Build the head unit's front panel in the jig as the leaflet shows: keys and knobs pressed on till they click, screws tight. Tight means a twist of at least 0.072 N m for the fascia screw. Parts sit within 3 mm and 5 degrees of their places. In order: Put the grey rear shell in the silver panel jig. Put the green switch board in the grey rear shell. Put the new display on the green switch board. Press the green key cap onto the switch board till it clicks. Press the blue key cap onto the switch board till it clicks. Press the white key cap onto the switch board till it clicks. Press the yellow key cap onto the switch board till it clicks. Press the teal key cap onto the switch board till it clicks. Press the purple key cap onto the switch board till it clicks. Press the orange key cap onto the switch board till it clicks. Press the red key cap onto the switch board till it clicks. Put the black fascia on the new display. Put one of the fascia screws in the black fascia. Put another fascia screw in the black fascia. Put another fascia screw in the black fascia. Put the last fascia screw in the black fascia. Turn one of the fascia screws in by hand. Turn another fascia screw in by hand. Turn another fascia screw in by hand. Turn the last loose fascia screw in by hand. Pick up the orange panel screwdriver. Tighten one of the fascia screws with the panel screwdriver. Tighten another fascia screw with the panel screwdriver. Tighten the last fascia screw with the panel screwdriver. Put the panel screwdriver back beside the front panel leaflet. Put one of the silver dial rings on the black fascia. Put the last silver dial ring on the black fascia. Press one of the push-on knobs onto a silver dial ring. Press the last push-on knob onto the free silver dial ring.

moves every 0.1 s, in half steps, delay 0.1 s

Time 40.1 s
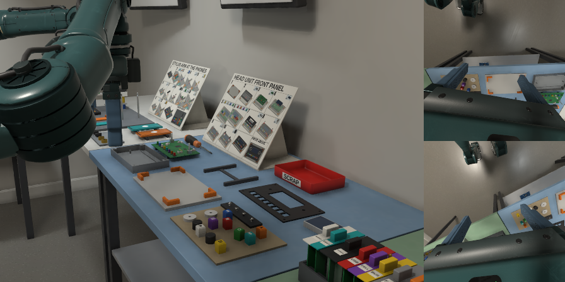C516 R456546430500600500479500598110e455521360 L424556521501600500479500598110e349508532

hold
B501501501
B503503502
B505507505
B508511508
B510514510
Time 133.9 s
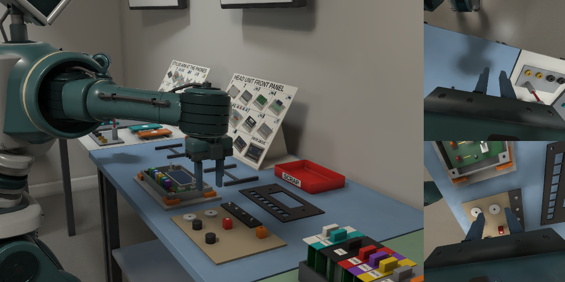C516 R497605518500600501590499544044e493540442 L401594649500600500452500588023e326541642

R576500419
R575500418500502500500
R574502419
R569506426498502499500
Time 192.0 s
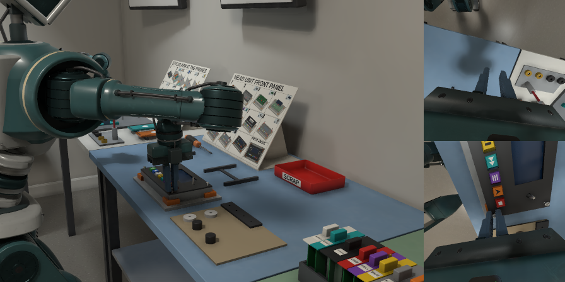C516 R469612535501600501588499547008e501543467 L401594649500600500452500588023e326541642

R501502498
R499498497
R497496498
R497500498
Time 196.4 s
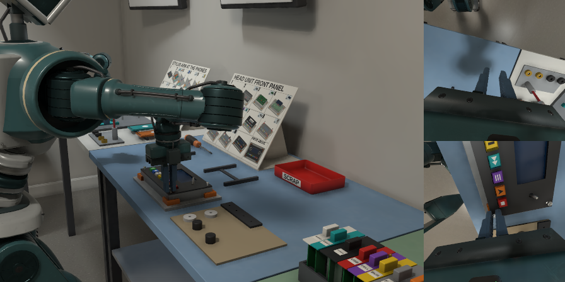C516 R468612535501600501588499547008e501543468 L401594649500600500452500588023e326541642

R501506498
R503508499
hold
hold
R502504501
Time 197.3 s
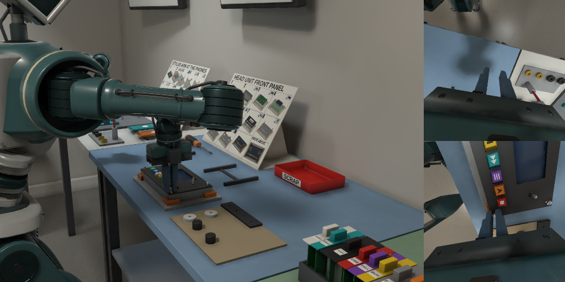C516 R469612534500600501588499547008e501543467 L401594649500600500452500588023e326541642

R503508499
R502510501
R500508500
hold
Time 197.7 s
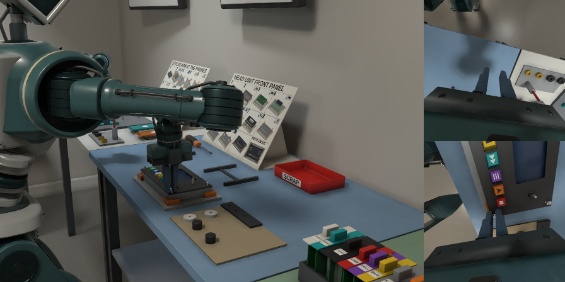C516 R469612534501600501588499547008e501543467 L401594649500600500452500588023e326541642

hold
R501506498
R502504497
R502502497
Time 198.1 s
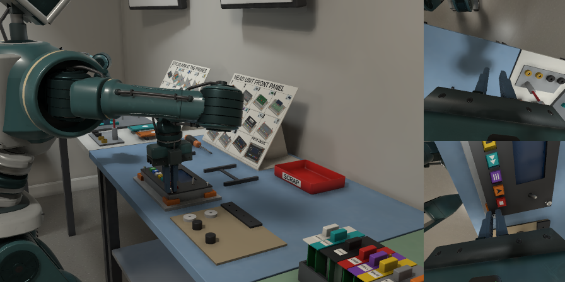C516 R469613534501600501588499547008e501543467 L401594649500600500452500588023e326541642

R503502499
hold
R501502503
hold
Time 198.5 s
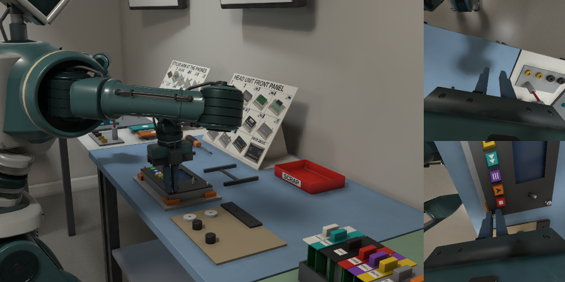C516 R469612534500600501588499547008e501543467 L401594649500600500452500588023e326541642

R497502501
hold
R497502498
hold
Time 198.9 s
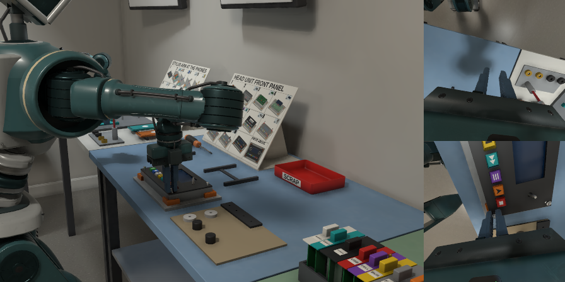C516 R469612534501600501588499547008e501543467 L401594649500600500452500588023e326541642

R499504497
hold
R501506498
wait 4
R502504497
R504502498
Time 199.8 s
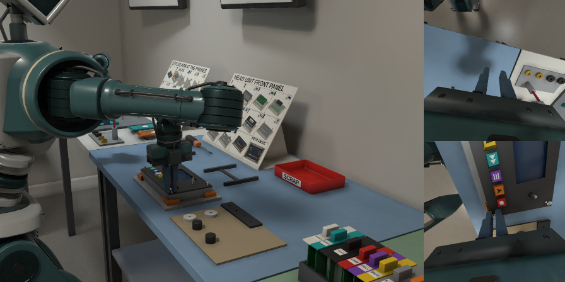C516 R469613534501600501588499547008e501543467 L401594649500600500452500588023e326541642

R504502501
R503504502
R499504504
hold
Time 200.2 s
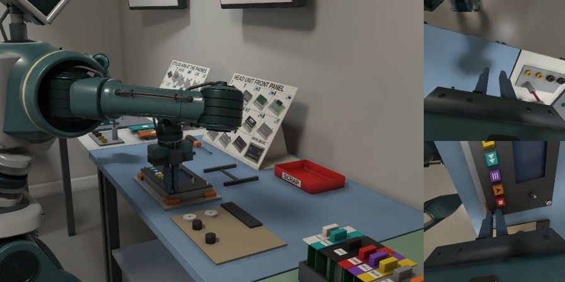C516 R469613534501600501588499547008e501543467 L401594649500600500452500588023e326541642

R496502502
R496502499
R497502498
R498502496
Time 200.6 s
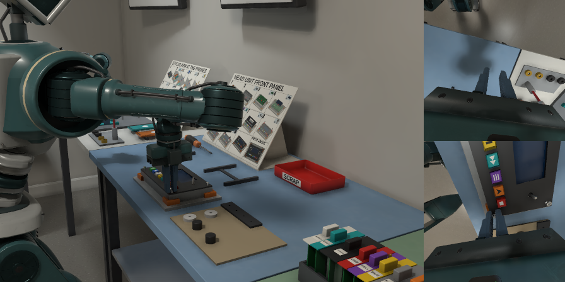C516 R469613535501600501588499547008e501543468 L401594649500600500452500588023e326541642

R501502496
hold
R503504499
R502506501
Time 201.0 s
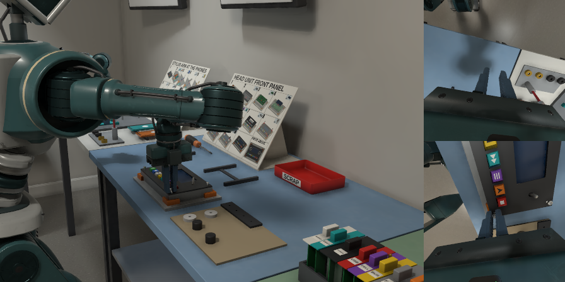C516 R469613534501600501588499547008e501543467 L401594649500600500452500588023e326541642

hold
hold
hold
R503502499
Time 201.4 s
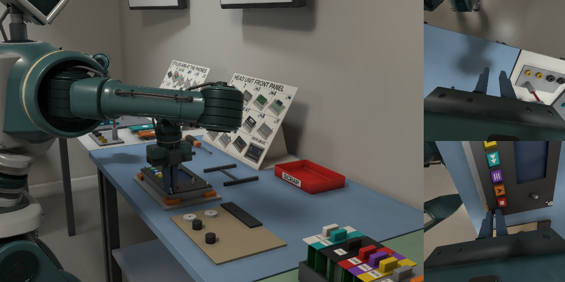C516 R469613534500600501588499547008e501543467 L401594649500600500452500588023e326541642

R503498499500498500500
R502492501500484500500
R502488501500466500500
R499492502500442500500
R499498502500424500500e501488506
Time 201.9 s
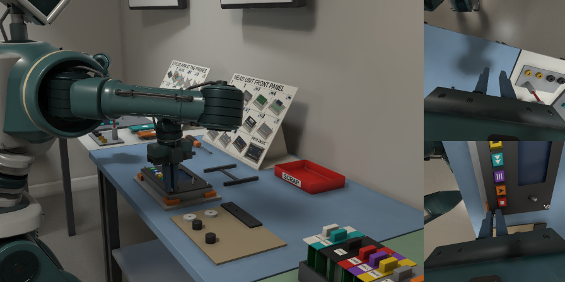C516 R469611534500600501582499557008e501542467 L401594649500600500452500588023e326541642

R499500502500414500500
R500498500500414500500
R500500500500412500500
R499500502500412500500
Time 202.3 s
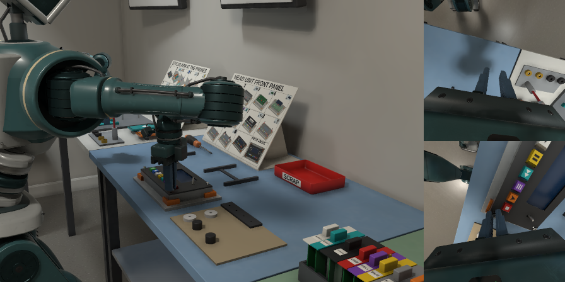C516 R469611534500600501535499594008e501540468 L401594649500600500452500588023e326541642

R499500502498414499500e503488509
R500500500498418499500
R498500499500436500500
R498500499500460500500
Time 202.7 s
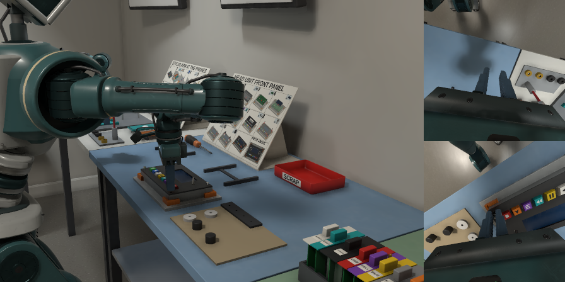C516 R469611535501600500472500596008e502539469 L401594649500600500452500588023e326541642

R500500500500480500500
R500500500500492500500
hold
R500500500
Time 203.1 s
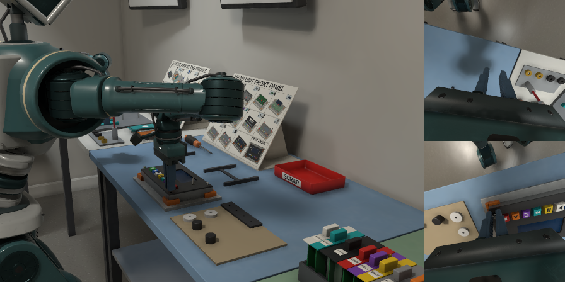C516 R468611535501600501454500589008e502539469 L401594649500600500452500588023e326541642

R500500500500500500500
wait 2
R498502499
R498504499
R497508498
R498510496500498500500
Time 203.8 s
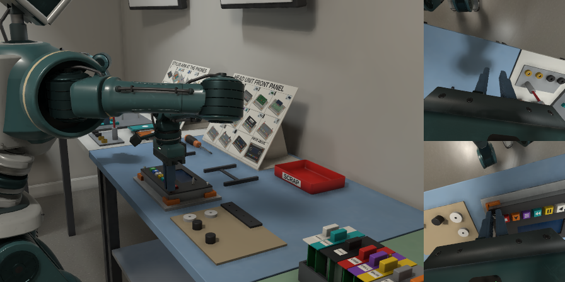C516 R468611534501600501453500589008e502539469 L401594649500600500452500588023e326541642

R498508496
R498506499
hold
R498506499
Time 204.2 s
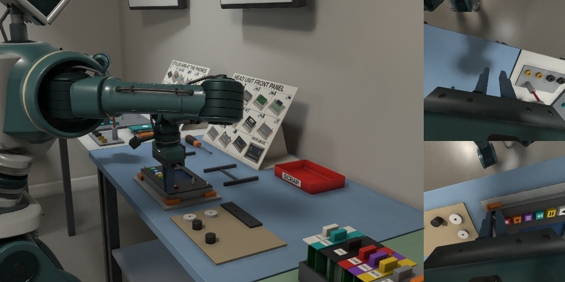C516 R468613534501600501453500588008e502540468 L401594649500600500452500588023e326541642

hold
R500504500
hold
hold
R500504500
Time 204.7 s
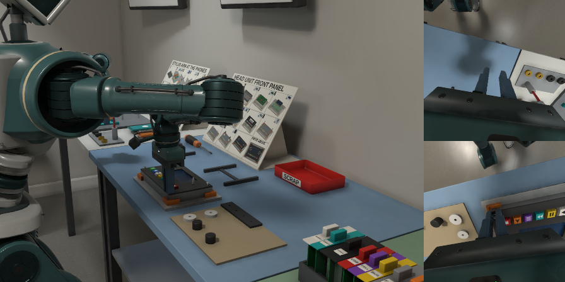C516 R468613534501600501453500588008e502540468 L401594649500600500452500588023e326541642

hold
R498504499
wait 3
R500504500
R502504501
R503504502
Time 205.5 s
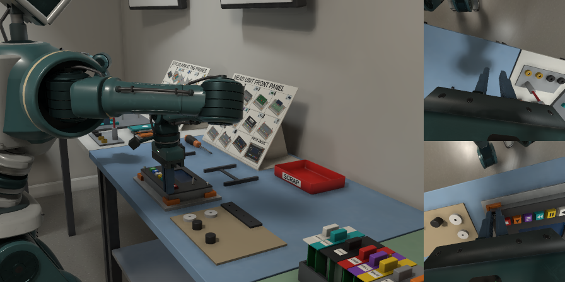C516 R468613534501600501453500588008e502540468 L401594649500600500452500588023e326541642

R505504503
R508504503
hold
R506502502
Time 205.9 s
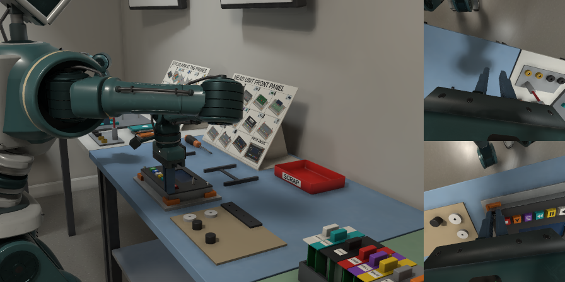C516 R468613534501600501452500588008e502540469 L401594649500600500452500588023e326541642

R505502503
hold
hold
hold
